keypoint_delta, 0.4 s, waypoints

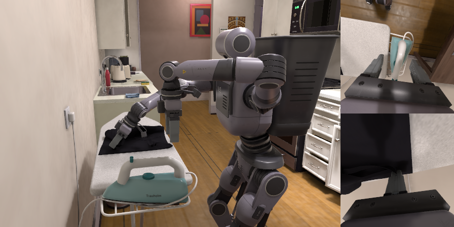R -276 453 1180, -62 79 -5, 8 0 -100, 2. L 3 287 833, 1 100 -1, 16 -1 -99, 72. Camera 1364, 0 25 97, 100 1 0

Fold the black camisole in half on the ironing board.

R501502497497501532502500467 L500500500
